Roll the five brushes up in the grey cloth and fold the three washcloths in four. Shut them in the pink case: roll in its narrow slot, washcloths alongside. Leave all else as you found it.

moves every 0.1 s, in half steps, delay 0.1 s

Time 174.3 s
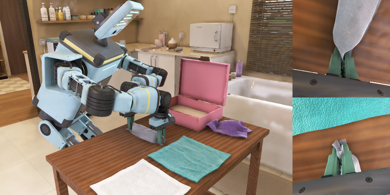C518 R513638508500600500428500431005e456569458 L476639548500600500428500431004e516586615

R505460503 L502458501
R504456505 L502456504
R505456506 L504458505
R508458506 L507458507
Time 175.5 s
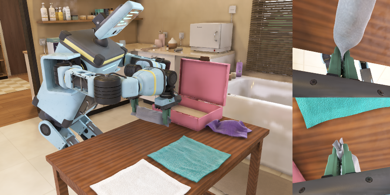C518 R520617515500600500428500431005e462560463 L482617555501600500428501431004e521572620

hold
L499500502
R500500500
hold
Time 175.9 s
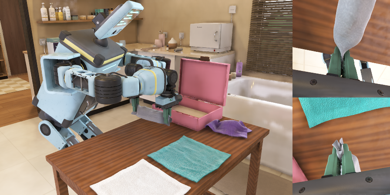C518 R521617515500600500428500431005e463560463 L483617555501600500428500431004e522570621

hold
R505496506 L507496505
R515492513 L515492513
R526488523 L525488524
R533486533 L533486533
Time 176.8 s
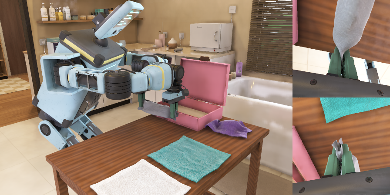C518 R530613524500600500428500431005e472558473 L492613564501600500428500431004e525568633

R540496540e534492550 L540498537
R541498538e532492552 L540498540
R541498538 L540498540
R540500537 L541498538
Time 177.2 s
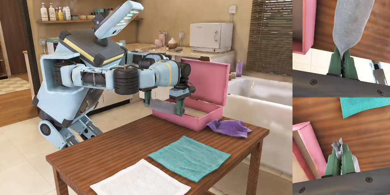C518 R539612533500600500428500431005e479557484 L501613572501600500428500431004e526568645

R541498538 L540498537
R541498538 L539500539
R540500537 L540500540
R540502537 L541502538
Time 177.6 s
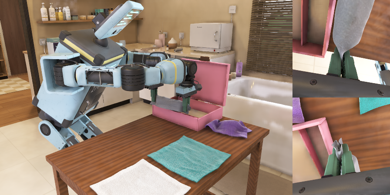C518 R548612541500600500428500431005e485557496 L509612581501600500428500431004e525568655

R539506535 L537506535
R534508531 L532508532
R526510525 L526510525e493496527
R519510518 L521510519
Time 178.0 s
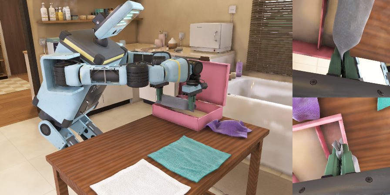C518 R556613549500600500428500431005e488558510 L517613589501600500428500431004e524568665

R513506509 L512506511
hold
R502500501 L500500500
hold
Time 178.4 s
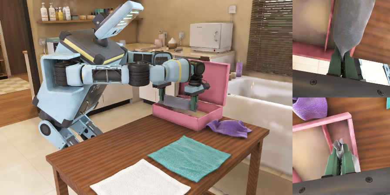C518 R559615551500600500428500431005e489559517 L520615591501600500428500431004e523567668

hold
R502506501 L502504504
R505514506 L505512506
R507524507 L507526507
R505534506 L505536506
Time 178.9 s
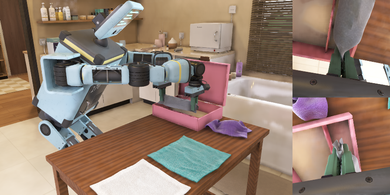C518 R559616552500600500428500431005e489560518 L521616592501600500428501431004e523568669

R503540502 L503540502
R500544500 L500542500
R498542499 L497544498
R498542496 L497542498
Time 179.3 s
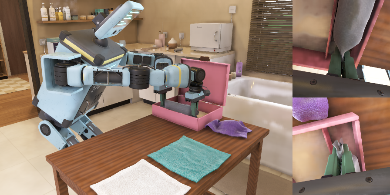C518 R560624553500600500428500431005e489564521 L522624593501600500428501431004e522572669

R498536496 L497536498
R498526499 L498526499
R500514500 L500514500
hold
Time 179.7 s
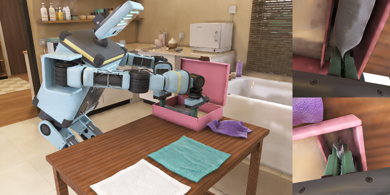C518 R559632552500600500428500431005e489568521 L521632592501600500428501431004e521577669

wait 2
R500500500
R500504500 L500504500
R500510500 L500510500
R500512500 L499512502
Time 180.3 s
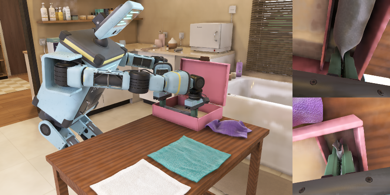C518 R559633552500600500428501431005e489569521 L521633592501600500428501431004e521577669

R500512500 L499510502
R498510499 L500510500
R498510499 L500512500e501498498
R501510498 L500512500
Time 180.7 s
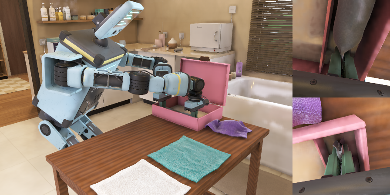C518 R559636552500600500428500431005e489570522 L521636592501600500428501431004e520578669

R501510498 L500510500
R500506500
hold
hold
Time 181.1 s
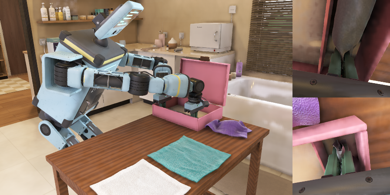C518 R559637552500600500428500431005e489571522 L521638592501600500428501431004e521578669

R501500498500500500516 L500502500502500501517
hold
R502502501
hold
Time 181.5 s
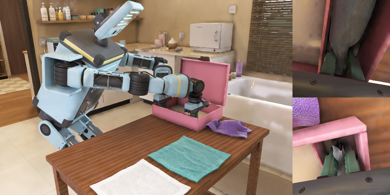C518 R559637552500600500428500431020e489571522 L521638592500600501428501431021e521578669

R499500502 L500500500
hold
hold
hold
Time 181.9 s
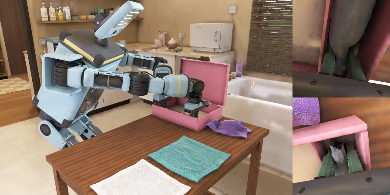C518 R559637552500600500428500431021e489571522 L521638592500600501428501431021e521578669

R502490497 L496490502
R506478492 L492478504
R508464488 L489466509
R512458486500500500503 L488458514500500500503
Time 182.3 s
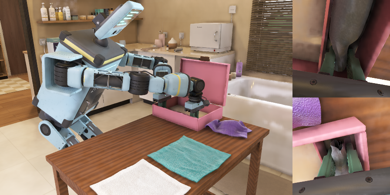C518 R560635552500600500428501431021e489570522 L520635593500600501428501431021e521577669

R511454488 L490454510
R506452495 L493452507
R502452497 L495452504
R501452496 L496452502
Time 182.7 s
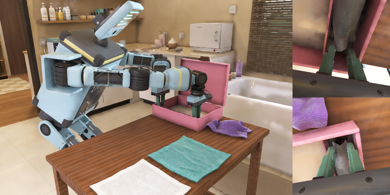C518 R562626549500600500428501431024e489565522 L518626595501600500428501431024e521573672

R495454497 L498454496
R491454496 L500454490
R486458495500500500503 L500458486e508474488
R486464493 L500464486
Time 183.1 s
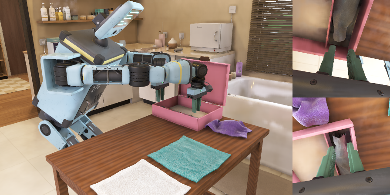C518 R561616549500600500428500431024e489560518 L518616594500600500428501431024e522569670

R486474495 L502474487
R490482498 L501482488
R494490498 L500490493
hold
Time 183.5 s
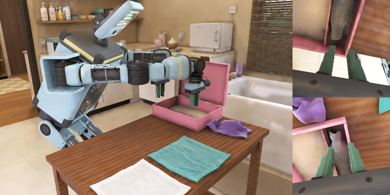C518 R558609547501600500428501431027e489556512 L518609591500600501428501431024e523565667

R500500500
hold
R498500499500502500500 L500500500500500500503
R488500492500510500500 L505500493500508500500
R478500482500518500503 L510500485500518500506
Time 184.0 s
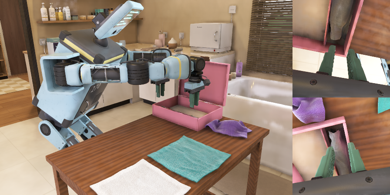C518 R558609547501600500428501431027e489556512 L518609591500600501428501431024e523565667

R466500472500526500500 L516500477500526500500
R456498465500534500505 L518498474500532500509
R453498463502536501500 L518498471500536500500
R453498463502536501503 L519498469500538500500
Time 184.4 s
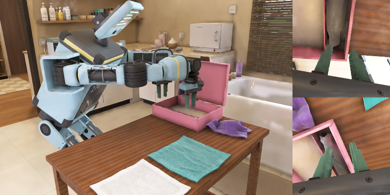C518 R551609542501600500416501446032e486556499 L521609587500600501417500445033e524565663

R453500463499536502500 L520498470500538500500
R453500463499538502500 L520498470498536499505
R453498463502538501500 L519500469498536499500
R453498463502536501505 L519500469500536500500e504490469
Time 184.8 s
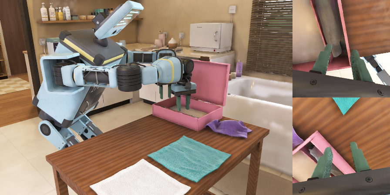C518 R541609534501600500404500470035e480556485 L525608580500600500405500470038e526565656

R453498463500536500500 L519498469500536500500
R453498463499536502503 L519498472500536500505
R453498463499538502500e461494451 L519498472500538500500
R453498463500536500500e460494453 L520498470500536500500
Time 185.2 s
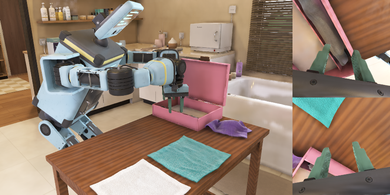C518 R531608525501600500400501497043e472556474 L529608574500600500400500497043e526563650

R458498466500532500500e462494459 L517498473498532499500
R464500471502528501503 L514500476498528499503
R472500478501522503500 L513500482500522500500
R480500484499516502500 L509502487500516500500
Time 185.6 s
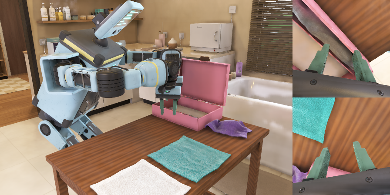C518 R522608518501600500402501522046e465554465 L533608568500600500402500521046e526562644

R490500490500508500500 L505500493500510500500
R495500497500504500500
hold
R502500501
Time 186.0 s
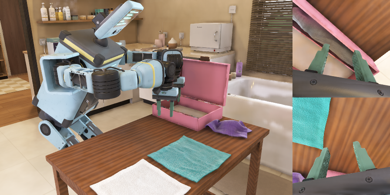C518 R519608516500600500405500530046e462555462 L534608566500600500404500530046e526562642

B500499499
B500496493
B500491484
B500488480
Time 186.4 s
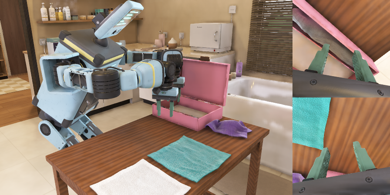C518 R518608515500600500405500530046e461555462 L534608565500600500405500530046e527562641

B501491485
B501496494
B500499499
B500499498
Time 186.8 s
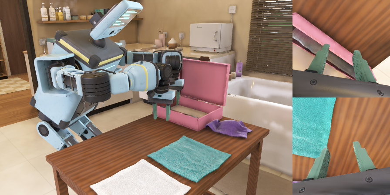C518 R514608505500600500406500535046e454555456 L531608555500600500406500534046e528562632

L498498499 B500498496
B500496494
B500495492
B500495491
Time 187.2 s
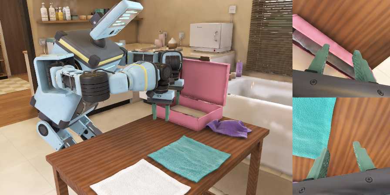C518 R513608504500600500406500535046e453555454 L531608554500600500406500535046e528562630

B500494490
B500493488
B500492487
B500491486
